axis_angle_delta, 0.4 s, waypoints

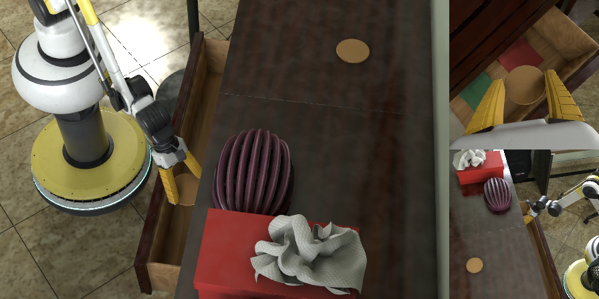R 506 -429 752, 35 -23 -91, -54 -84 0, 88. Camera 795 -1434 2367, -11 58 -81, 99 16 -1

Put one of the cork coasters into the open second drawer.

position: 2.7 -0.2 -11.4; rotation: 0.54 0.80 0.28 5.6; gripper: 8.2
